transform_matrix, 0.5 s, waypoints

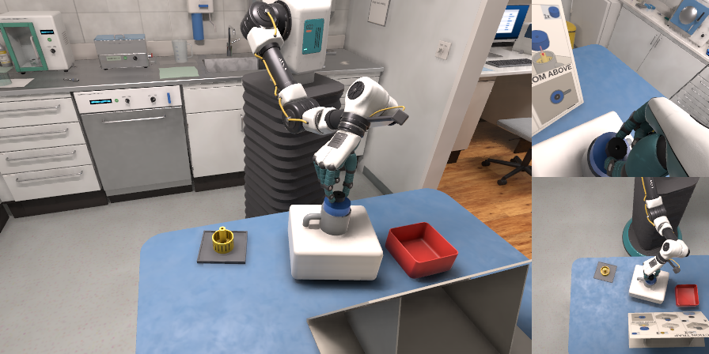R 575 -330 194, 21 0 -98, 2 -100 0, 14, tips 16 26 124, 15 67 126, 7 43 68, -9 40 60, -21 40 54. Base. Camera 969 -798 623, -69 47 -55, 55 83 2
matrix: 0.977 0.016 0.213 0.575 0.016 -1.000 0.004 -0.330 0.213 -0.001 -0.977 0.194; gripper: 0.014; thumb: 0.016 0.026 0.124; index: 0.015 0.067 0.126; middle: 0.007 0.043 0.068; ring: -0.009 0.040 0.060; little: -0.021 0.040 0.054
base: 0.000 0.000 0.000

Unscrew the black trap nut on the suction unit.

matrix: 0.376 0.926 -0.037 0.576 0.921 -0.378 -0.095 -0.328 -0.102 0.002 -0.995 0.194; gripper: 0.000; thumb: 0.015 0.040 0.120; index: 0.017 0.051 0.121; middle: 0.007 0.045 0.063; ring: -0.010 0.042 0.057; little: -0.021 0.041 0.052
base: 0.000 0.000 0.001
